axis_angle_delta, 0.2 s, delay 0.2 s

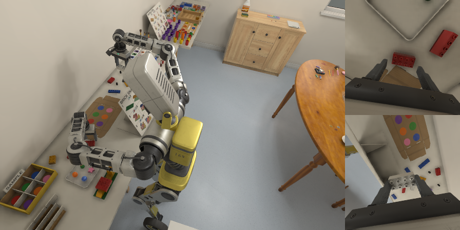R 490 -369 1123, 0 0 -100, 99 -13 0, 62. L 521 44 827, 0 0 -100, 88 47 0, 79. Base. Camera -122 568 1892, 16 -65 -74, -93 -34 10

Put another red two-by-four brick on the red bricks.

right gripper: 5.2
left position: 0.1 0.0 -2.3; rotation: 0.00 0.02 1.00 0.5
base: 0.0 0.0 0.0
